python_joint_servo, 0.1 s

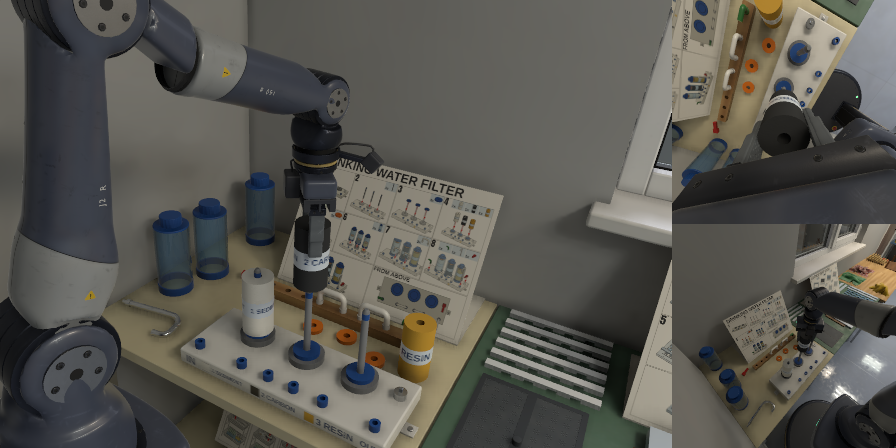R joints 14 18 91 0 71 35, 441 -96 267, 0 0 -100, -76 -65 0, 54. Torso joints 465. Base. Camera -217 -490 686, 79 42 -45, 50 -87 6
arm.servo_j([0.249, 0.315, 1.581, 0.000, 1.247, 0.617])
arm.gripper.move(0.054)
torso.move(0.465)
base.move(0.000, 0.000, 0.000)

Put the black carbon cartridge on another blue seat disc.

arm.servo_j([0.248, 0.320, 1.592, 0.000, 1.231, 0.618])
arm.gripper.move(0.044)
